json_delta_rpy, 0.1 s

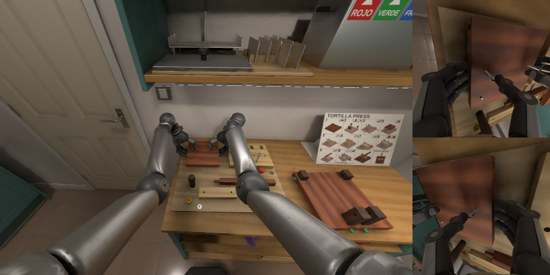R 710 -60 64, 0 41 -91, -1 -91 -41, 50, tips 0 -35 145, 23 33 147, 0 33 147, -23 33 146. L 711 99 62, -1 -40 -92, -1 -92 40, 50, tips 0 35 145, 23 -33 146, 0 -32 147, -23 -33 147. Base. Head 0 41. Camera 142 1 665, 75 0 -66, 0 -100 0

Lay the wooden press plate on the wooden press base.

{"right": {"position": {"x": -0.4, "y": 2.3, "z": -0.7}}, "left": {"position": {"x": -0.7, "y": -2.9, "z": 0.0}, "grip": 0.40}}
